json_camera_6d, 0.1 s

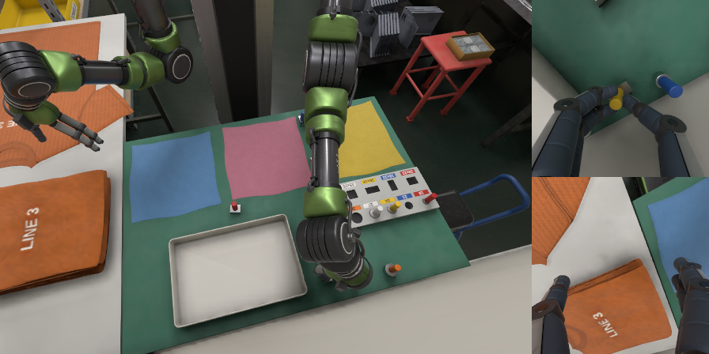R -505 -94 677, 0 46 89, 99 11 -5, 126, tips 0 -75 146, 12 74 147, -12 74 147. L 156 231 620, -2 45 89, 89 41 -19, 3, tips 0 9 145, 12 -11 147, -12 -9 146. Base. Camera 707, 0 -46 -89
{"right": {"position": [-0.505, -0.094, 0.677], "rotation": [0.119, -0.880, 0.460, 0.993, 0.106, -0.053], "gripper": 0.126, "thumb": [0.000, -0.075, 0.146], "index": [0.012, 0.074, 0.147], "middle": [-0.012, 0.074, 0.147]}, "left": {"position": [0.156, 0.231, 0.620], "rotation": [0.450, -0.794, 0.408, 0.893, 0.409, -0.187], "gripper": 0.003, "thumb": [0.000, 0.009, 0.145], "index": [0.012, -0.011, 0.147], "middle": [-0.012, -0.009, 0.146]}, "base": [0.000, 0.000, 0.000]}

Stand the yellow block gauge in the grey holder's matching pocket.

{"right": {"position": [-0.505, -0.094, 0.677], "rotation": [0.119, -0.880, 0.459, 0.993, 0.106, -0.053], "gripper": 0.126, "thumb": [0.000, -0.075, 0.146], "index": [0.012, 0.074, 0.147], "middle": [-0.012, 0.074, 0.147]}, "left": {"position": [0.156, 0.226, 0.611], "rotation": [0.450, -0.794, 0.408, 0.893, 0.410, -0.186], "gripper": 0.000, "thumb": [0.000, -0.003, 0.140], "index": [0.012, -0.001, 0.142], "middle": [-0.012, -0.002, 0.143]}, "base": [0.000, 0.000, 0.000]}
